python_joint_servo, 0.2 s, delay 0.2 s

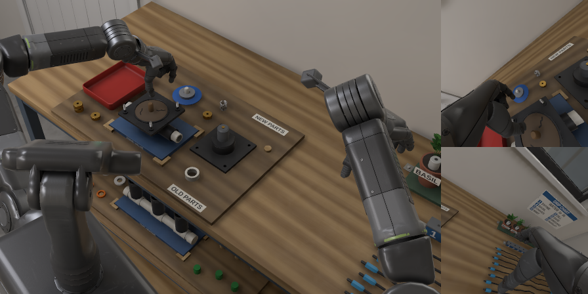R joints 117 27 -76 85 -103 96 -124, 543 -99 331, 0 0 -100, 100 0 0, 96, tips 15 -12 123, 21 106 124, 4 106 125, -13 107 122, -28 104 102. L joints -18 109 15 95 90 -46 29, 498 503 129, 1 0 -100, -98 -19 -1, 37, tips 15 -11 125, 15 -82 125, 6 -43 74, -10 -41 65, -21 -39 59. Torso joints 256. Base. Camera -90 -452 1061, 44 53 -72, 77 -64 0
right.servo_j([2.038, 0.472, -1.327, 1.491, -1.805, 1.676, -2.162])
right.gripper.move(0.096)
right.move_thumb(0.015, -0.012, 0.123)
right.move_index(0.021, 0.106, 0.124)
right.move_middle(0.004, 0.106, 0.125)
right.move_ring(-0.013, 0.107, 0.122)
right.move_little(-0.028, 0.104, 0.102)
left.servo_j([-0.318, 1.911, 0.257, 1.664, 1.567, -0.797, 0.510])
left.gripper.move(0.037)
left.move_thumb(0.015, -0.011, 0.125)
left.move_index(0.015, -0.082, 0.125)
left.move_middle(0.006, -0.043, 0.074)
left.move_ring(-0.010, -0.041, 0.065)
left.move_little(-0.021, -0.039, 0.059)
torso.move(0.256)
base.move(0.000, 0.000, 0.000)

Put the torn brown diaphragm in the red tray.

right.servo_j([2.036, 0.473, -1.328, 1.490, -1.806, 1.674, -2.164])
left.servo_j([0.055, 1.623, 0.160, 1.865, 1.349, -1.126, 0.535])
left.move_index(0.015, -0.083, 0.125)
left.move_ring(-0.010, -0.040, 0.066)
